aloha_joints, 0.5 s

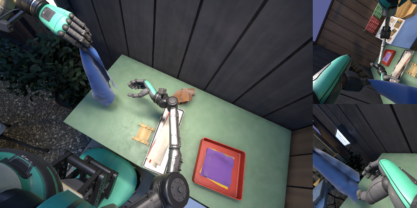R joints 52 39 -58 71 140 -56 -11, 522 -55 955, -48 84 -26, 87 49 0, 41, tips 15 19 124, 21 75 125, 4 75 125, -12 76 122, -27 78 109. L joints 71 44 -39 95 120 -75 -66, 482 73 1193, 25 -51 -83, 32 85 -42, 0, tips 13 -41 124, 21 -48 125, 4 -48 126, -13 -47 122, -28 -49 109. Torso joints 286. Base. Camera 238 -305 1560, 41 15 -90, 45 -89 5
[1.243, 0.763, -0.687, 1.667, 2.103, -1.315, -1.147, 0.00, 0.013, -0.041, 0.124, 0.021, -0.048, 0.125, 0.004, -0.048, 0.126, -0.013, -0.047, 0.122, -0.028, -0.049, 0.109, 0.905, 0.684, -1.008, 1.242, 2.448, -0.974, -0.197, 0.43, 0.015, 0.019, 0.124, 0.021, 0.075, 0.125, 0.004, 0.075, 0.125, -0.012, 0.076, 0.122, -0.027, 0.078, 0.109, 0.286, 0.000, 0.000, 0.000]

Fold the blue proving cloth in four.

[1.268, 0.742, -0.708, 1.611, 2.156, -1.371, -1.214, 0.00, 0.018, -0.063, 0.115, 0.020, -0.038, 0.121, 0.005, -0.041, 0.122, -0.013, -0.048, 0.122, -0.028, -0.049, 0.109, 0.894, 0.689, -1.007, 1.262, 2.446, -0.947, -0.191, 0.43, 0.015, 0.019, 0.124, 0.021, 0.075, 0.125, 0.004, 0.075, 0.125, -0.012, 0.075, 0.122, -0.027, 0.079, 0.109, 0.287, 0.000, 0.000, 0.000]
